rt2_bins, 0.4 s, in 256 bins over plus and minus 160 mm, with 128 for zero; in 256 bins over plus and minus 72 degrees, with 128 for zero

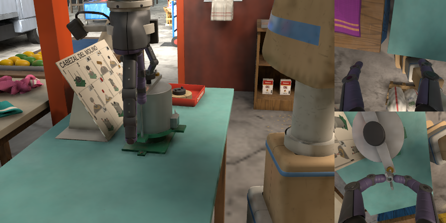R 442 -174 244, 0 0 -100, -84 54 0, 14, tips 0 -17 131, 0 14 131. L 392 340 328, 0 0 -100, 0 -100 0, 126, tips 0 75 146, 0 -74 147. Base. Camera 327 846 522, 4 -93 -36, -100 -3 -3

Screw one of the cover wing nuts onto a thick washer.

0 128 132 112 128 128 128 255 128 128 128 128 128 128 128 127 128 128 128 128 0 128 128 128 128 128 128 128 128 128
